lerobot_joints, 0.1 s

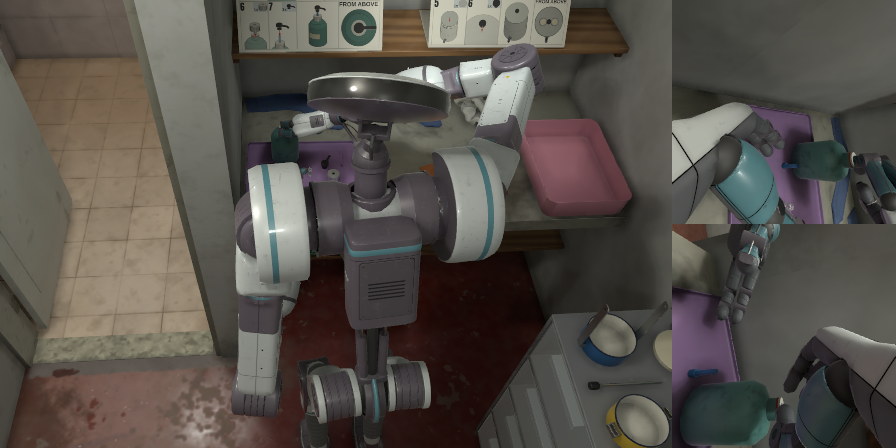R joints 112 35 -119 108 -46 -6 76, 693 91 152, 65 38 -66, -33 92 20, 8, tips 24 38 133, 26 78 135, 9 54 93. L joints -2 8 -11 136 -10 -52 128, 542 126 105, 79 -59 -18, -40 -71 58, 108, tips 21 6 153, 30 -122 155, 6 -122 154. Torso joints 491. Base. Camera -676 232 1480, 59 -13 -80, -16 -99 4
{"right_j1.pos": 111.6, "right_j2.pos": 35.2, "right_j3.pos": -119.2, "right_j4.pos": 107.7, "right_j5.pos": -45.7, "right_j6.pos": -6.3, "right_j7.pos": 75.9, "right_grip.pos": 7, "right_thumb_x.pos": 24.4, "right_thumb_y.pos": 38.1, "right_thumb_z.pos": 133.0, "right_index_x.pos": 26.4, "right_index_y.pos": 78.4, "right_index_z.pos": 134.9, "right_middle_x.pos": 8.7, "right_middle_y.pos": 54.1, "right_middle_z.pos": 92.7, "left_j1.pos": -1.8, "left_j2.pos": 7.7, "left_j3.pos": -11.0, "left_j4.pos": 135.8, "left_j5.pos": -9.6, "left_j6.pos": -52.2, "left_j7.pos": 127.6, "left_grip.pos": 91, "left_thumb_x.pos": 21.4, "left_thumb_y.pos": 6.1, "left_thumb_z.pos": 153.2, "left_index_x.pos": 29.8, "left_index_y.pos": -122.2, "left_index_z.pos": 154.8, "left_middle_x.pos": 5.9, "left_middle_y.pos": -122.1, "left_middle_z.pos": 154.4, "t1.pos": 491.4, "forward.pos": 0.0, "left.pos": 0.0, "turn_left.pos": 0.0}

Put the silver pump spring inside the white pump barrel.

{"right_j1.pos": 118.2, "right_j2.pos": 31.4, "right_j3.pos": -126.7, "right_j4.pos": 106.2, "right_j5.pos": -34.9, "right_j6.pos": -1.7, "right_j7.pos": 82.1, "right_grip.pos": 6, "right_thumb_x.pos": 24.3, "right_thumb_y.pos": 37.6, "right_thumb_z.pos": 132.8, "right_index_x.pos": 26.4, "right_index_y.pos": 78.6, "right_index_z.pos": 135.0, "right_middle_x.pos": 8.7, "right_middle_y.pos": 54.1, "right_middle_z.pos": 93.1, "left_j1.pos": -1.7, "left_j2.pos": 7.7, "left_j3.pos": -11.1, "left_j4.pos": 135.8, "left_j5.pos": -9.6, "left_j6.pos": -52.3, "left_j7.pos": 127.5, "left_grip.pos": 90, "left_thumb_x.pos": 21.7, "left_thumb_y.pos": 5.9, "left_thumb_z.pos": 153.0, "left_index_x.pos": 29.8, "left_index_y.pos": -122.3, "left_index_z.pos": 154.8, "left_middle_x.pos": 5.9, "left_middle_y.pos": -122.4, "left_middle_z.pos": 153.9, "t1.pos": 491.4, "forward.pos": 0.0, "left.pos": 0.1, "turn_left.pos": 0.0}
